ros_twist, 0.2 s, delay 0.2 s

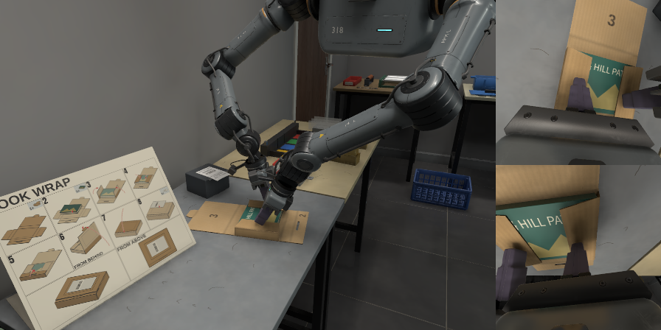R 263 -174 846, -17 26 -95, -84 -54 0, 0. L 362 -129 845, 16 -46 -88, -86 -50 11, 0. Base. Camera 1036 458 1392, -67 -63 -38, -68 74 -2

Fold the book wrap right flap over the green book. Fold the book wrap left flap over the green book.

right_twist: {linear: {x: 0.069, y: -0.046, z: 0.005}, angular: {x: 0.00, y: 0.00, z: -0.04}}
right_gripper: {position: 0.039}
left_twist: {linear: {x: 0.000, y: 0.000, z: 0.000}, angular: {x: 0.00, y: 0.00, z: 0.00}}
left_gripper: {position: 0.000}
cmd_vel: {linear: {x: 0.000, y: 0.000}, angular: {z: 0.00}}
